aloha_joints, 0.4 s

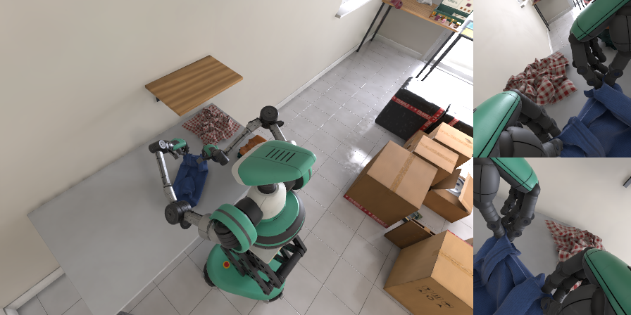R joints 117 30 -107 124 51 -96 123, 501 -58 95, 21 1 -98, 88 -44 18, 0, tips 17 44 122, 23 59 125, 4 59 125, -12 53 122, -28 56 110. L joints 69 14 -31 71 79 -88 -46, 600 12 100, -8 -20 -98, -14 97 -19, 0, tips 17 -46 122, 20 -60 126, 4 -55 124, -13 -52 121, -28 -54 110. Torso joints 163. Base. Camera -84 508 1225, 33 -49 -80, -73 -67 11
[1.209, 0.242, -0.541, 1.232, 1.371, -1.537, -0.803, 0.00, 0.017, -0.046, 0.122, 0.020, -0.060, 0.126, 0.004, -0.055, 0.124, -0.013, -0.052, 0.121, -0.028, -0.054, 0.110, 2.041, 0.522, -1.861, 2.158, 0.883, -1.670, 2.143, 0.00, 0.017, 0.044, 0.122, 0.023, 0.059, 0.125, 0.004, 0.059, 0.125, -0.012, 0.053, 0.122, -0.028, 0.056, 0.110, 0.163, 0.000, 0.000, 0.000]

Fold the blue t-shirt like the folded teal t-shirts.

[1.211, 0.238, -0.543, 1.224, 1.369, -1.535, -0.806, 0.00, 0.019, -0.071, 0.108, 0.020, -0.038, 0.117, 0.005, -0.049, 0.121, -0.013, -0.052, 0.121, -0.028, -0.054, 0.110, 2.039, 0.526, -1.865, 2.159, 0.877, -1.666, 2.144, 0.00, 0.019, 0.069, 0.108, 0.020, 0.040, 0.117, 0.004, 0.051, 0.121, -0.012, 0.053, 0.122, -0.028, 0.055, 0.110, 0.163, -0.040, 0.058, 0.000]
